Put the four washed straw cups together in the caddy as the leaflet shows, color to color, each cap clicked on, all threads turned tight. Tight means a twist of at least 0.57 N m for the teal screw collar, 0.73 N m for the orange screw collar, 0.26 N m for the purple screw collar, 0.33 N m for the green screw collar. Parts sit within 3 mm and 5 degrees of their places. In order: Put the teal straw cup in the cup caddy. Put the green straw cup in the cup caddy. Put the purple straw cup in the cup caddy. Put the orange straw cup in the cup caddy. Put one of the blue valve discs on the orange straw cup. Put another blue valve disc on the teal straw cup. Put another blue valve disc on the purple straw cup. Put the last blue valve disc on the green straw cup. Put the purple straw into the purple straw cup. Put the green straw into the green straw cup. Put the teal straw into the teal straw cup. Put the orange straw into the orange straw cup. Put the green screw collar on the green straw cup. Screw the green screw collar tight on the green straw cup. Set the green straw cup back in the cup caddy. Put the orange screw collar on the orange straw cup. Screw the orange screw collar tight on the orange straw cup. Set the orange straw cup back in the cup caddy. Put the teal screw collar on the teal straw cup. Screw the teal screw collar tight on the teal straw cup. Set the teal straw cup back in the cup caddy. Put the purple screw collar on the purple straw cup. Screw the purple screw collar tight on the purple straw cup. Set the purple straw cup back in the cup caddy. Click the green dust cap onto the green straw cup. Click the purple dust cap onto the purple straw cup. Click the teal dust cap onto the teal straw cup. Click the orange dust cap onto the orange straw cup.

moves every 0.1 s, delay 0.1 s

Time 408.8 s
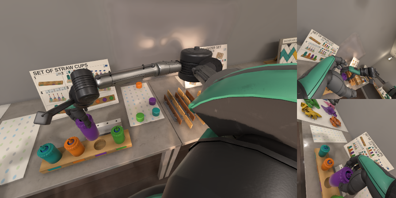C543 R437592323502600500410501544050t515514624i521577625m504580625r487574621l472574609e538547346 L390557289599504513513499401082t515502625i521405625m504405625r488404622l473404606e392570190 E456542

R500487498499482500500e509491501
R500488499499482500500e508490501
R500488498500482500500
R500488498500482500500
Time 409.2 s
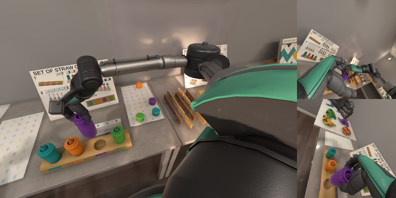C543 R437587322501600500402501518050t515514624i521577625m504580625r487574621l472574609e541543346 L390557289599504513513499401082t515502625i521405625m504405625r488404622l473404606e392570190 E456542

R500487498500481500500
R501488499500481500500
R501488498500481500500 L501500500t500501500i500499500m500499500r500499500l500499500
R500488498500482500500 L505501503
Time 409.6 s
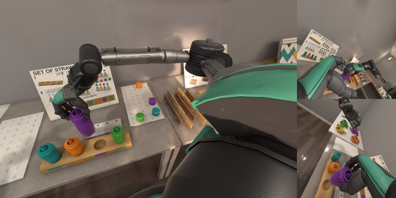C543 R438582321501600501401501490050t515514624i521577625m504580625r487574621l472574609e542542346 L390557289599504513513499401082t515502625i521405625m504405625r488404622l473404606e392570190 E456542

R500488498500482500500 L510503507
R500488498500481500500 L517506513
R500488499499481500500 L524508518500500499500
R500489499499482500500t500523496r501497500 L530509522e504508506
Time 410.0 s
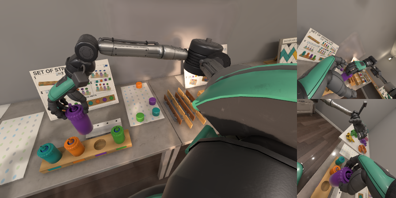C543 R437577320501600501407501462050t515514624i521577625m504580625r487574621l472574609e539542347 L396559293599504513513499401084t515503625i521404625m504404625r488404622l473404607e394573192 E456542

R501489498500482500500 L534511525501500499500e505509509
R501488498500481500500 L536512527501499498500e507512512
R500488498500481500500 L536512526e508512513
R500489498500482500500 L532511523501500499500e508511513
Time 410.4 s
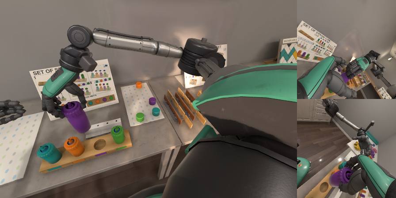C543 R438572319501600501422501438050t515514624i521577625m504580625r488573622l472574609e534541347 L410564304599501513513500401084t515503625i521404625m504404625r488404622l473404607e396577197 E456542

R500488498500482500500 L526509519501500499500
R500488498500481500500 L519506514
R500489498500481500500 L513504509
R500489497500482500500 L507502504
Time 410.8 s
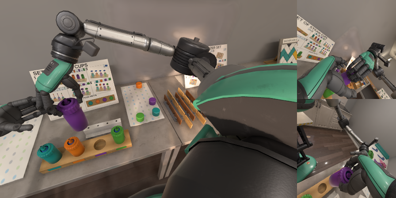C543 R438567318500600501442501418050t515514624i521577625m504580625r488573622l472574609e527541346 L421568312599500513513500401084t515503625i521404625m504404625r488404622l473404607e399580201 E456542

R500489497500482500500
R500488498500482500500e482494497
R500488498500482500500e483491497
R500488498500482500500
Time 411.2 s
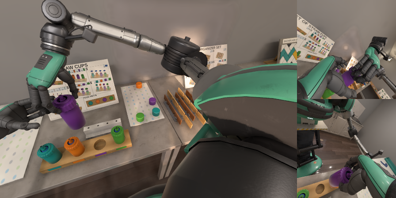C543 R438563318500600501464501407050t515514624i521577625m504580625r488573622l472574609e522540345 L422568312599500513513500401084t515503625i521404625m504404625r488404622l473404607e399581201 E456542

R501489498500482499500 L500500500
R500489498500481500500
R500489498500482500500
R500490498500484500500
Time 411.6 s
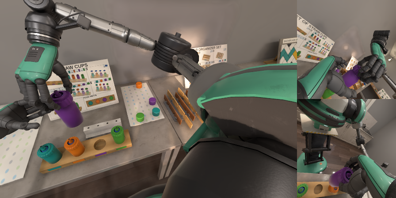C543 R438558317500600501492501400050t515514624i521577625m504580625r488573622l472574609e514537343 L422568312599501513513500401084t515503625i521404625m504404625r488404622l473404607e399581201 E456542

R500491498500486500500
R501493498500489500500e490493496
R501496499500493500500e494491498
R500498500e497494499
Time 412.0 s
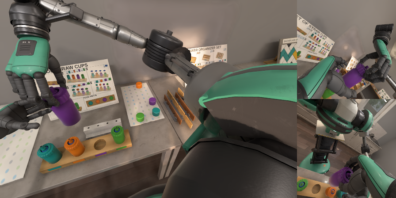C543 R438554316500600500514500401050t515514624i521577625m504580625r488573622l472574609e508534341 L422568313599501513513500401084t515503625i521404625m504404625r488404622l473404607e399581201 E456542

Re500498500
R500499500500500500500
hold
hold
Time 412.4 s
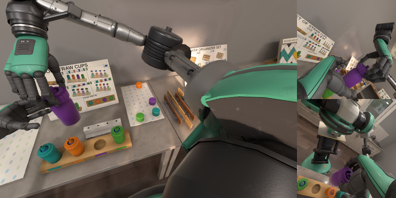C543 R438554316500600500516500401050t515514624i521577625m504580625r488573622l472574609e508533341 L422568312599500513513500401084t515503625i521404625m504404625r488404622l473404607e399581201 E456542

hold
hold
L505501504499500502500
L513503507498500504500
L524503509498500504500
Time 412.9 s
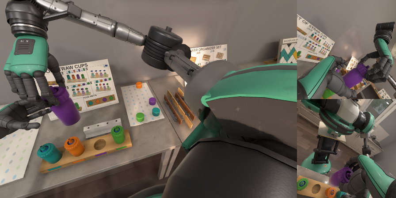C543 R438554316500600500516500401050t515514624i521577625m504580625r488573622l472574609e508533341 L423569314599503513513499401084t515503625i521404625m504404625r488404622l473404607e399580202 E456542

L533503509
Rm502492499r500496499 L536502507
L534502505t500498500i500502500m500503500r500503500l500503501
L526501503t500492500i500505500m500505500r500505500l500505502e500500501
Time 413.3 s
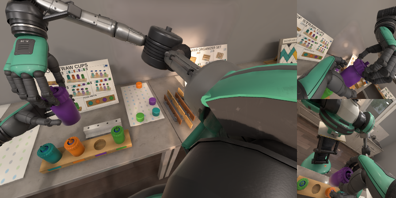C543 R438554316500600500516500401050t515514624i521577625m504580625r488573622l472574609e507533341 L435570317599505513513498401084t515503625i521404625m504404625r488404622l473404607e400582203 E456542

L518501502t500496500r500505500l500505502e499499501
L509500501t500496500i500505500m500505500r500505500e500500501
Lt500497500i500504500m500505500r500504500e501500500
hold
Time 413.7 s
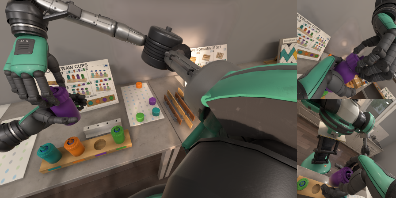C543 R438554316500600500516500401050t515514624i521577625m505580625r487573621l472574609e507533341 L444570318599505513513498401073t515498625i521409625m504409625r488409621l473410609e400582204 E456542

Lt500497500m500501500r500505500l500503500
Lt501486500i500508500m500504500r500506500l500505500
Lt500497500i500505500m500505500r500504500l499503500
Lt500497500i500505500m500505500r500505500l499504500
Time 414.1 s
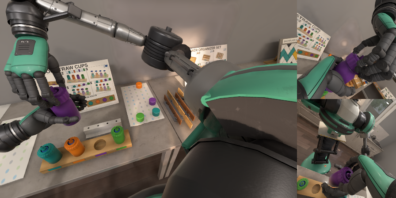C543 R438554316500600500516500401050t515514624i521577625m505580625r487573621l472574609e507533341 L444571318599505513513498401058t515489625i521416626m504414625r488416621l473415609e401582204 E456542

Lt500498500i500505500m500505500r500505500l500505500
Lt500497500m500505500r500505500
Lt500497500i500505500m500505500r500505500l500504500
Lt500496500i500505500m500505500r500505500l500504500
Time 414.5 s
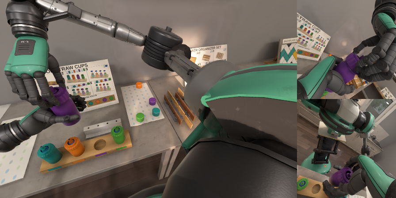C543 R438554316500600500516500401050t515514624i521577625m505580625r487573621l472574609e508533341 L444571318599505513513498401051t515487625i521421626m504420625r488421622l473420609e401582204 E456542

Li500505500m500505500r500505500l500504500
Lt500496500i500505500m500505500r500505500l500504500
Lt500495500i500506500m500505500r500505500l500504500
Lt500495500i500505500m500505500r500505500l500505500
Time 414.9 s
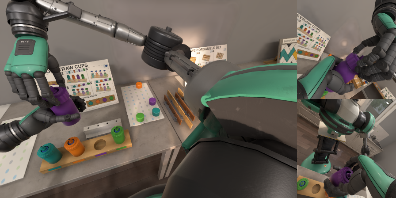C543 R438554316500600500516500401050t515514624i521577625m505580625r487573621l472574609e508533341 L444571318599505513513498401041t515483625i521427626m504426625r488427622l472424609e401582204 E456542

Lt500500499i500506500m500505500r500505500l500505500
Li500506500m500505500r500505500l500499500
Lt500501500i500506500m500505500r500505500
Li500506500m500505500r500505500
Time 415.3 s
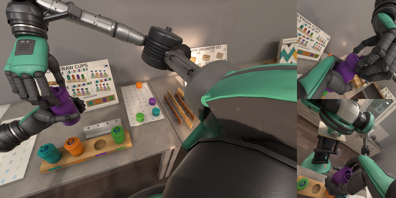C543 R438554316500600500516500401050t515514624i521577625m505580625r487573621l472574609e507533341 L444571318599505513514499401033t515482624i521435626m504433625r488434622l472427609e401582204 E456542

Li500500499m500505500r500505500
Li500499500m500505500r500505500
Lm500505500r500505500
Lm500505500r500505500
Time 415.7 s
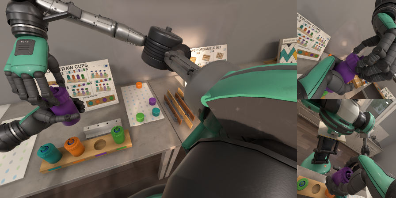C543 R438554316500600500516500401050t515514624i521577625m505580625r487573621l472574609e508533341 L444571318599505513513498401031t515483625i521435626m504439626r488440622l472426609e401582204 E456542

Rt502523496i498489499m500491498 Lm500506500r500505500
Lm500506500r499500500
Lm500506500r500499500
Lt500488498i500506498m500502498r500502499
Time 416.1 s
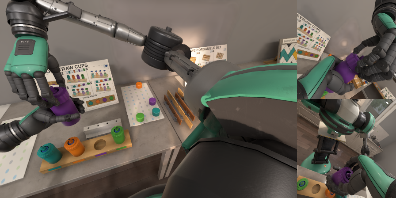C543 R438554316500600500516500401050t516514624i521577626m504580625r487573621l472574609e508533341 L444571318599505513513499401027t515483625i521435626m504446626r487443622l472426609e401582204 E456542

R500499500501500500500 Lt501475494i499513496m500503497r501504498l500501500
Lt503464489i499518494m500506496r501506498l500502500
Lt503468489i499517494m500506497r501506497
Rt499523496 Lt503472491i499516494m500505497r501507497l500502500
